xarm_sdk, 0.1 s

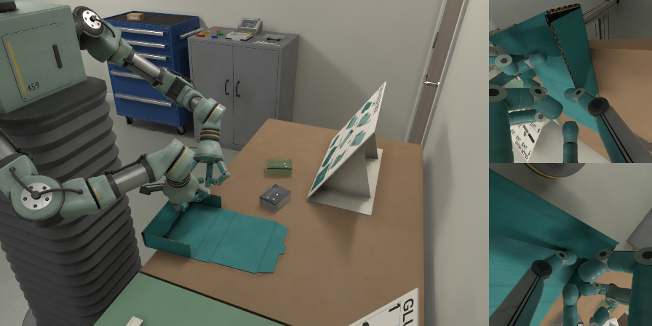R 460 42 43, -20 39 -90, -5 91 41, 10, tips 0 1 146, 17 9 108, -17 10 109. L 498 103 57, 22 -63 -74, -24 70 -67, 10, tips 0 -1 147, 16 -10 108, -16 -10 108. Base. Camera 926 -646 688, -32 79 -53, 92 38 1
right.set_servo_cartesian([460.0, 42.4, 43.0, 155.7, -9.4, -172.7])
right.set_gripper_position(61)
right.move_thumb(0.0, 0.6, 146.3)
right.move_index(16.8, 9.4, 108.2)
right.move_middle(-17.0, 9.6, 108.5)
left.set_servo_cartesian([498.3, 103.3, 57.0, -137.9, 0.0, -160.8])
left.set_gripper_position(60)
left.move_thumb(0.0, -1.0, 146.6)
left.move_index(16.4, -9.6, 108.3)
left.move_middle(-16.5, -9.6, 108.1)
base.move(0.0, 0.0, 0.0)

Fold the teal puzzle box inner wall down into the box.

right.set_servo_cartesian([460.8, 18.2, 39.2, 157.4, -10.2, -168.5])
right.set_gripper_position(104)
right.move_thumb(0.0, -11.4, 151.9)
right.move_index(16.9, 9.4, 108.8)
right.move_middle(-16.9, 9.5, 108.6)
left.set_servo_cartesian([497.3, 103.9, 48.2, -138.4, -0.2, -160.8])
left.set_gripper_position(131)
left.move_thumb(0.0, 17.7, 154.3)
left.move_index(16.5, -9.7, 108.6)
left.move_middle(-16.5, -9.8, 108.7)
base.move(0.0, -0.1, 0.0)
